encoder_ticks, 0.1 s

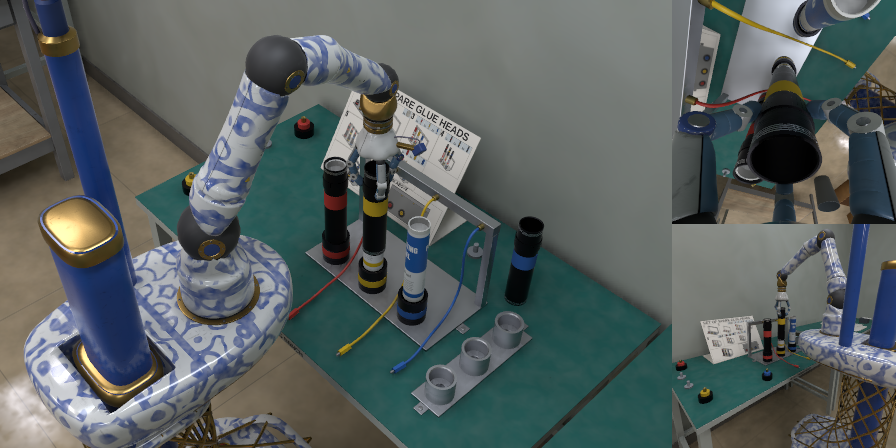R joints 29 20 33 111 -14 53 -166, 470 -12 1041, 0 0 -100, -100 6 0, 51, tips 0 -34 146, 29 17 146, -28 17 146. Torso joints 594. Base. Camera -464 -932 2132, 49 55 -68, 74 -67 0
2382,2273,2423,3316,1891,2645,161,51,0,-34,146,29,17,146,-28,17,146,594,0,0,2048

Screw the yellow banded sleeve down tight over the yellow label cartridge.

2367,2308,2408,3344,1859,2583,188,36,0,-3,131,-8,-8,122,8,-4,124,594,0,0,2048
